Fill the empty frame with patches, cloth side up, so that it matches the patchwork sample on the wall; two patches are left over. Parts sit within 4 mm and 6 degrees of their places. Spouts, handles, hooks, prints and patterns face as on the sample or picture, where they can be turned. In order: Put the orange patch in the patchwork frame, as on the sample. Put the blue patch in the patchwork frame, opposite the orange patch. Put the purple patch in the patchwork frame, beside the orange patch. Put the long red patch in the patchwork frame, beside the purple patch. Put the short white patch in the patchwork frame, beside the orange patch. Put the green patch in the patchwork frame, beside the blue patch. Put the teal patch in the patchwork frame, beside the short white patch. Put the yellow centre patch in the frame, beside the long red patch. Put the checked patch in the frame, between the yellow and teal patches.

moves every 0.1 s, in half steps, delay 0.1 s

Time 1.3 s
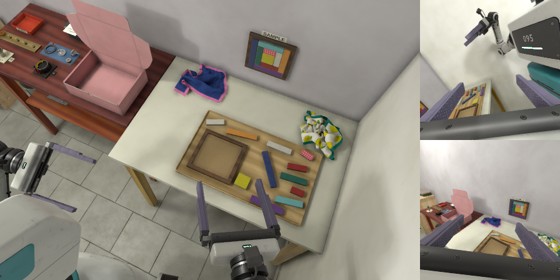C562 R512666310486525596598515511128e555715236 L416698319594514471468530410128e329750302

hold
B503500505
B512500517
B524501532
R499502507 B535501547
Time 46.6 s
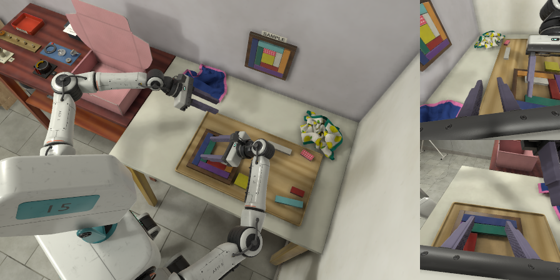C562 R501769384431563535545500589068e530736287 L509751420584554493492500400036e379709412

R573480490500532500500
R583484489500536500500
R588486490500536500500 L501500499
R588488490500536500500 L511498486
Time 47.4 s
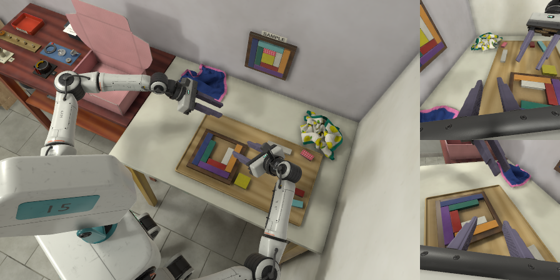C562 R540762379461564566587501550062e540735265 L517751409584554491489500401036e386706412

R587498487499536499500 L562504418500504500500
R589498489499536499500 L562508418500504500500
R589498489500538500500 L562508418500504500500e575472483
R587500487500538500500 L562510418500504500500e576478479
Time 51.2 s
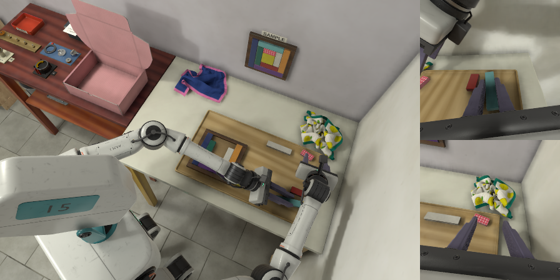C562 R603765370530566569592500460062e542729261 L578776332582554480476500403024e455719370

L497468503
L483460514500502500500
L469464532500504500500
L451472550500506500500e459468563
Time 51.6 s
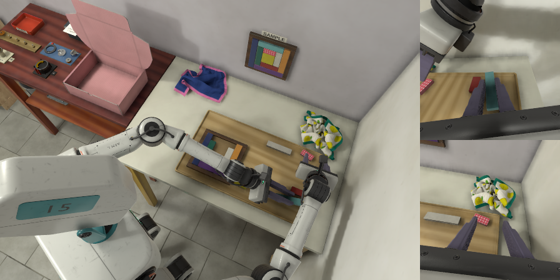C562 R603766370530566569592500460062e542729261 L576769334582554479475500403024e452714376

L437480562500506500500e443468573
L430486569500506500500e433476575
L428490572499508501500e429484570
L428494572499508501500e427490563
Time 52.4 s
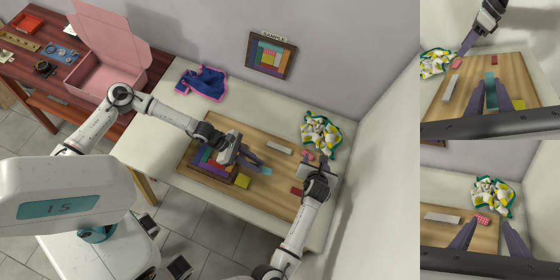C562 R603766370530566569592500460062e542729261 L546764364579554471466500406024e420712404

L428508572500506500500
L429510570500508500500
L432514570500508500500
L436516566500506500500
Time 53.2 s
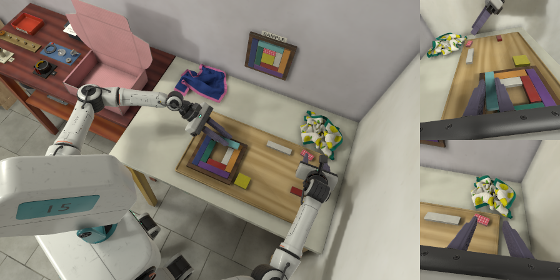C562 R603766370530566569592500460062e542729261 L519769393577554465458500409024e392726411

hold
hold
hold
L501504501
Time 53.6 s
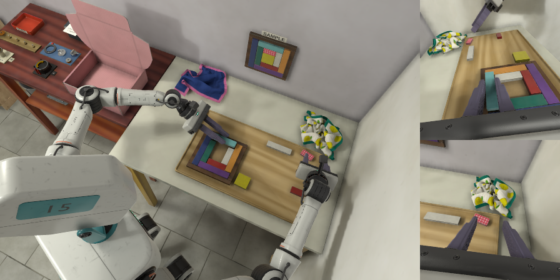C562 R603766370530566569592500460062e542729261 L518770394576554464458500409024e392726411

L501508501500498500500
L501510499
L500510497
L499508499
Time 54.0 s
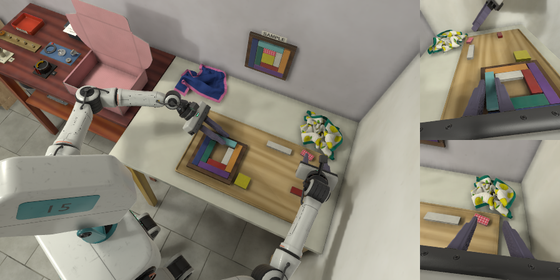C562 R603766370530566569592500460062e542729261 L518772393577554465458500409024e392727411

L499506499
L500506500
L500508500
L501508501
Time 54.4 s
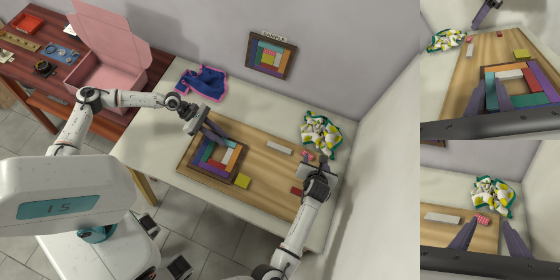C562 R603766370530566569592500460062e542729261 L518773393577554465458500409024e392728411

L501508504
hold
hold
L500502500500500500510
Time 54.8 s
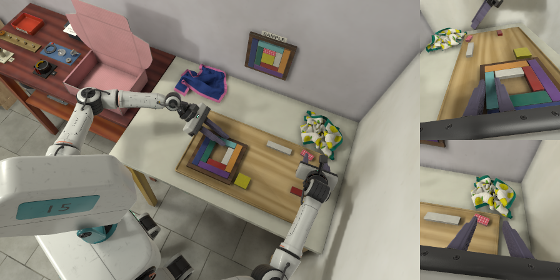C562 R603765370530566569592500460062e542729261 L518774394577554465458500409024e392729411

L500502500500500500506
hold
hold
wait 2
R500500503 L500496500
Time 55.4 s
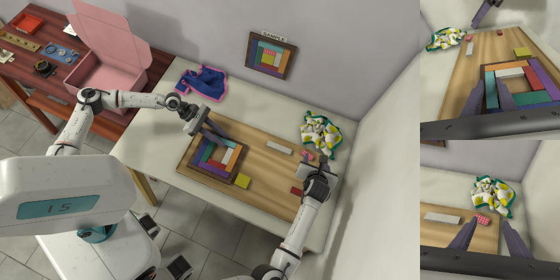C562 R603766370530566569592500460062e542729261 L518774394577554465458500409030e392729411

R496502513501508499500 L500484500
R493504524500518500500 L503472497500500500532
R491512536500528500500 L507468482501500501500
R491516541500532500500 L512472464501500504500e514468503
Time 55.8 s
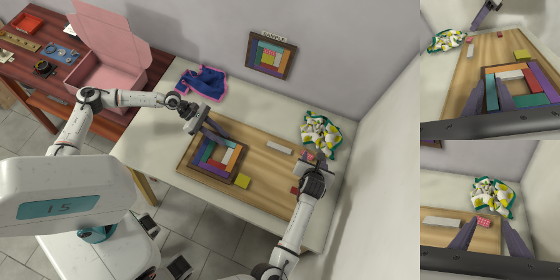C562 R602766373536566566588500452062e541729265 L518770393577554465458500409030e393726411

R491514536500526500500 L520478445501502504500e530462501
R495510523500518500500 L527486432503502506500
R497508509500510500500 L530494423504502507500
L530498420503504508500
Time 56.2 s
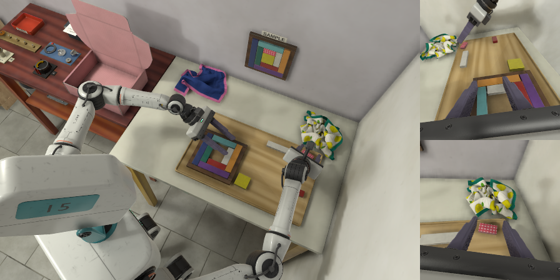C562 R601769380547566559578500437062e539729272 L523766380574558465457500410062e401718411

R500502500 L528502419503504508500
L530506420503502506500
L527510426503502506500
L523512436503502506500
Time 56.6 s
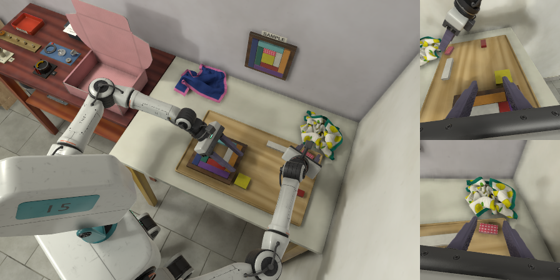C562 R601770380547566558577500437062e539729272 L530767362570562465455500411062e414711407

L516510452501502504500
L512510467
L507506484501500501500
L503502494
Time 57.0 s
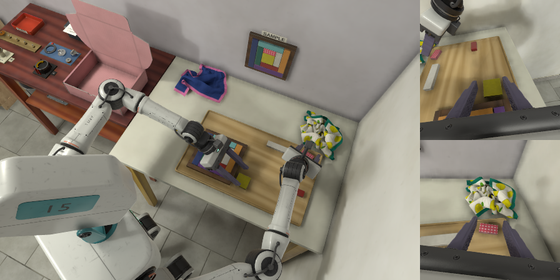C562 R601770380547566558578500437062e539729272 L533769353568565465454500411062e420709404

hold
hold
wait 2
L506514497
L510526496
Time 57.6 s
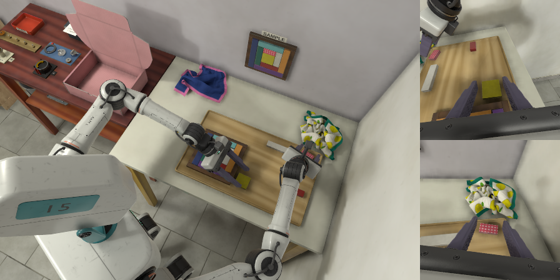C562 R601770380547566558578500437062e539729272 L534770352568565465454500411062e421710404

L508528497
L504522499500500500484
L501514499
L500506500
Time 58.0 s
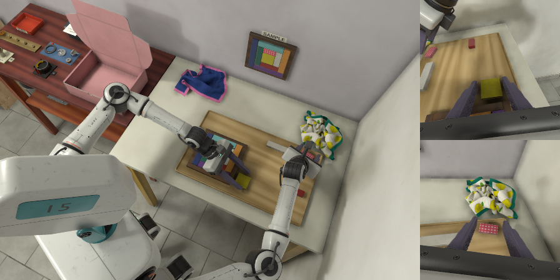C562 R601770380547566558578500437062e539729272 L535775352567565465454500411062e423713403

hold
hold
hold
hold
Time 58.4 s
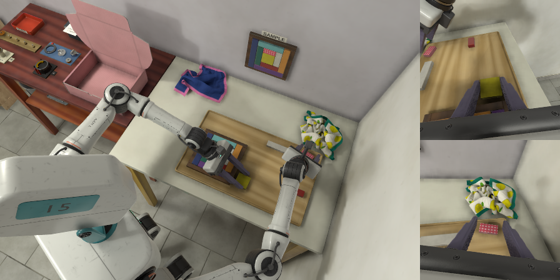C562 R601770380547566558578500437062e539729272 L535776352567565465454500411050e422713403

L500500500500500500494
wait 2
L500484500
L499466501e492480503
L489462514e482476507
Re501494499 L474470530
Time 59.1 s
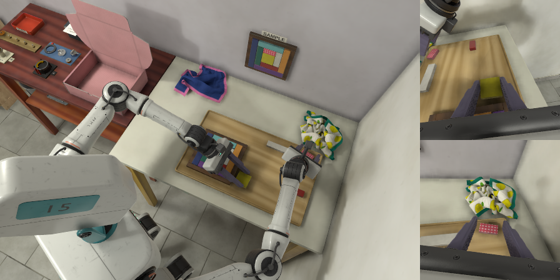C562 R601770380547566558578500437062e539730272 L534770353568565466454500411050e421709404

L458480546500498500500
L449488559
L443498565499498501500
R500500500 L440504565499498501500
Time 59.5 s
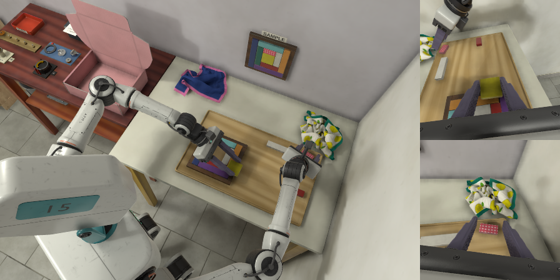C562 R601770380547566558578500437062e539729272 L523767365568565467456500410050e407710409

L444508560500498500500
L453510555500496500500
L464512540
L475510529
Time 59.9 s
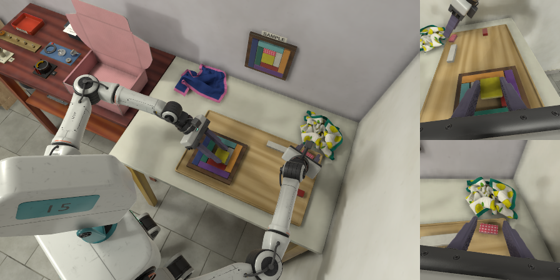C562 R601769380547566558578500437062e539729272 L513769377569565468458500409050e393713412

L489506514
hold
L500502500
L500500500
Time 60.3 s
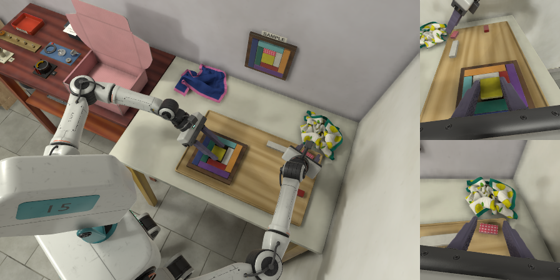C562 R601770380547566558578500437062e539729272 L511770379569565468458500409050e392714412

R500502500 L500500500
R503514506 L500504500
R507526510 L500510500
R506528508 L500514500
R503520503 L500512500
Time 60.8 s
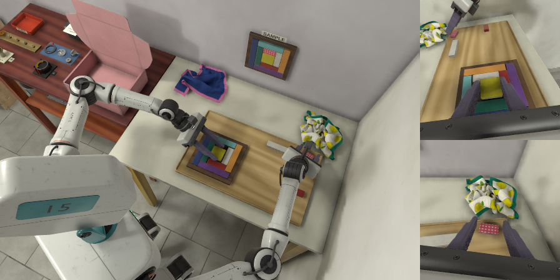C562 R601773382547566558578500437062e538730274 L511772379569565468458500409050e392715412

R503512500 L499508499
R501506501500500500484 L499504499500500500510
L499502499500500500506
R500502500
